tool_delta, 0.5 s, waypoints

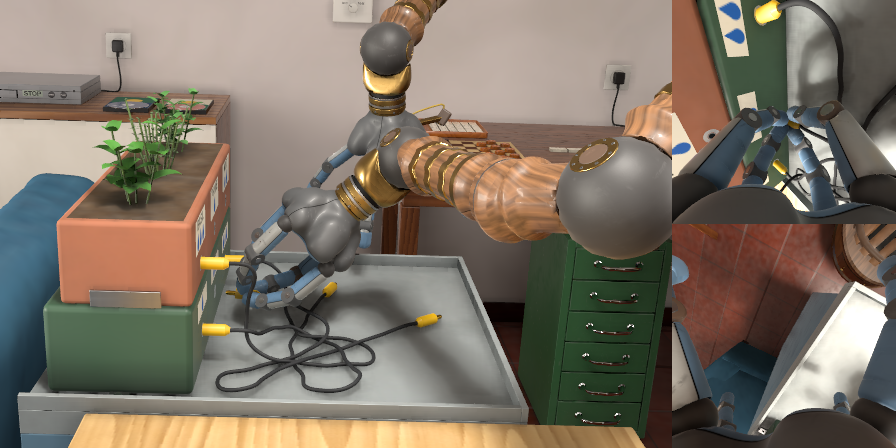R 104 424 1473, 7 97 21, -31 23 -92, 195, tips 0 -136 159, 137 0 162, 0 138 162, -139 0 162. L -105 452 1162, -74 67 3, 50 53 69, 7, tips 0 20 178, 7 3 176, -4 -7 176, -20 -2 179. Camera 510, 1 30 96, 100 -3 0

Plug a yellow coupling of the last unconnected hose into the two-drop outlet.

R501500500500501500500t500500500i501500499m500500500r500500500 L502498502500500500493t500491495i493497496m504506497r510507495
